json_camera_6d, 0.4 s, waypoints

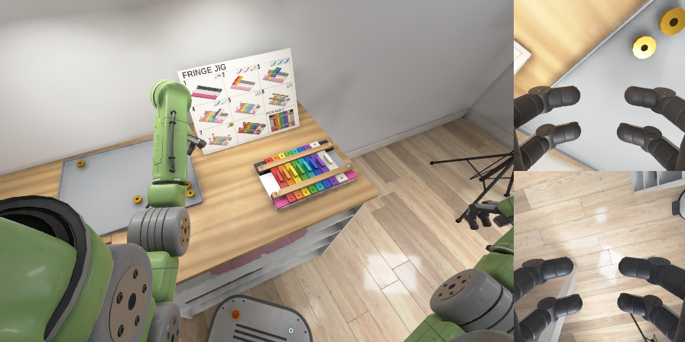R 563 161 540, 0 60 80, -20 -79 58, 37, tips 18 -29 133, 18 24 130, -18 24 130, -18 -24 130. L -254 -45 731, -20 51 84, -36 76 -55, 36, tips 18 28 133, 18 -24 130, -18 -24 130, -18 24 130. Base. Camera 648, 0 -59 -81
{"right": {"position": [0.563, 0.161, 0.540], "rotation": [-0.980, 0.159, -0.118, -0.198, -0.787, 0.585], "gripper": 0.037, "thumb": [0.018, -0.029, 0.133], "index": [0.018, 0.024, 0.130], "middle": [-0.018, 0.024, 0.130], "ring": [-0.018, -0.024, 0.130]}, "left": {"position": [-0.254, -0.045, 0.731], "rotation": [0.911, 0.411, -0.034, -0.362, 0.755, -0.546], "gripper": 0.036, "thumb": [0.018, 0.028, 0.133], "index": [0.018, -0.024, 0.130], "middle": [-0.018, -0.024, 0.130], "ring": [-0.018, 0.024, 0.130]}, "base": [0.000, 0.000, 0.000]}

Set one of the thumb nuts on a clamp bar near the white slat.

{"right": {"position": [0.563, 0.161, 0.540], "rotation": [-0.980, 0.159, -0.118, -0.198, -0.786, 0.586], "gripper": 0.032, "thumb": [0.018, -0.025, 0.130], "index": [0.018, 0.025, 0.131], "middle": [-0.018, 0.025, 0.131], "ring": [-0.018, -0.025, 0.131]}, "left": {"position": [-0.409, -0.060, 0.741], "rotation": [0.764, 0.638, -0.098, -0.601, 0.648, -0.469], "gripper": 0.034, "thumb": [0.018, 0.025, 0.131], "index": [0.018, -0.025, 0.131], "middle": [-0.018, -0.025, 0.131], "ring": [-0.018, 0.025, 0.131]}, "base": [0.000, 0.000, 0.000]}
